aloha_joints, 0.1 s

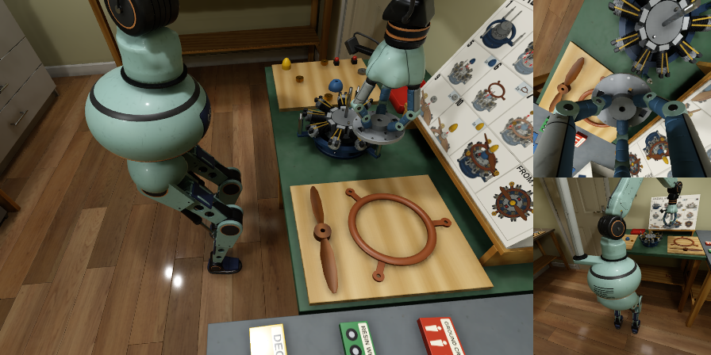R joints 35 30 88 6 56 -46, 435 -315 979, 0 0 -100, 99 14 0, 33, tips 0 -25 146, 22 12 146, -21 12 145. Torso joints 269. Base. Camera 194 -765 1342, 3 67 -74, 100 -8 -4
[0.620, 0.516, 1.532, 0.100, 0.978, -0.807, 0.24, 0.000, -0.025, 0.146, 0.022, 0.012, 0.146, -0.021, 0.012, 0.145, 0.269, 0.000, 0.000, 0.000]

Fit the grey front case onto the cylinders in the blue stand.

[0.544, 0.414, 1.642, 0.094, 0.972, -0.676, 0.13, 0.000, -0.005, 0.137, -0.003, -0.002, 0.131, 0.002, -0.002, 0.132, 0.269, 0.000, 0.000, 0.000]
